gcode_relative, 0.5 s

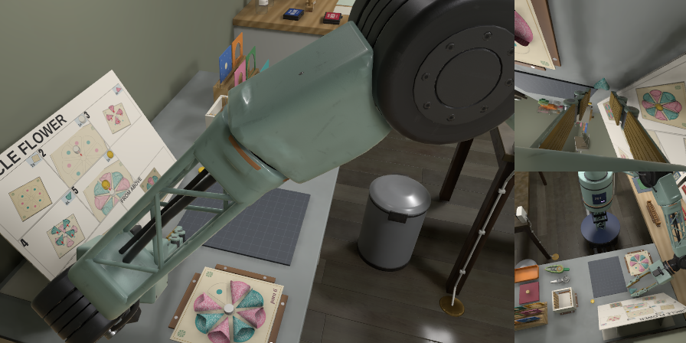R 1002 52 36, 18 -82 -55, 98 22 0, 50. Camera 656 559 666, 22 -75 -62, -96 -28 1

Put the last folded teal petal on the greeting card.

G91 G1 X0.0 Y-0.9 Z-4.1 A-0.1 B0.2 C0.3 S32.9
